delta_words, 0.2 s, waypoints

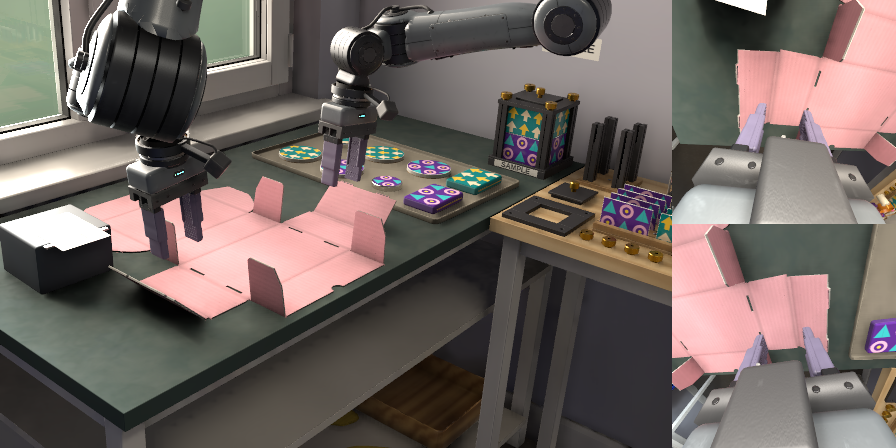R 30 487 1313, -8 99 -8, 64 11 76, 52. L -199 488 1038, 7 99 9, 65 -11 76, 50. Base. Camera 1330, 2 40 92, 100 -4 0

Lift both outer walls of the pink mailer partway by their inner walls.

R right 28 up 4 away 23 tipnear 8 tipleft 6 close 8 L left 27 up 5 near 24 tipaway 7 tipright 7 close 5 B500500500
